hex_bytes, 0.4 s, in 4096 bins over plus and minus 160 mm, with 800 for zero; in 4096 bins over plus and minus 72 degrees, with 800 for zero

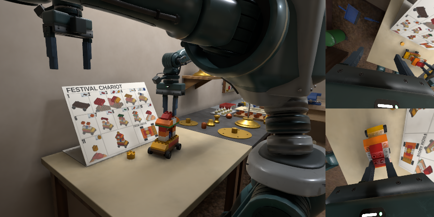R 34 183 794, 0 100 -3, -87 1 48, 30. L -241 1 533, -1 100 1, 49 0 87, 88. Base. Camera 346, 1 21 98, 100 -3 0

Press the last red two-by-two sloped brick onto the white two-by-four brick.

8027FB81D800800800FFB800800800800800800324800800800
